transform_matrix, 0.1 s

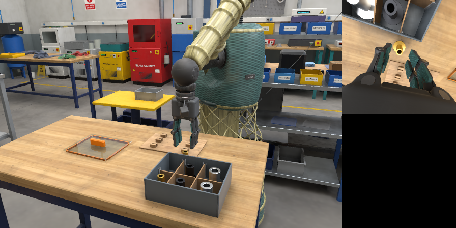R 714 -590 979, 1 0 -100, -65 -76 0, 45. Base. Camera 1486 -887 1362, -90 29 -33, 31 95 -2
matrix: 0.756 -0.654 0.007 0.714 -0.654 -0.756 -0.003 -0.590 0.008 -0.002 -1.000 0.979; gripper: 0.045
base: 0.000 0.000 0.000

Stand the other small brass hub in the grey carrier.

matrix: 0.756 -0.654 -0.001 0.714 -0.654 -0.756 0.001 -0.590 -0.001 -0.001 -1.000 0.977
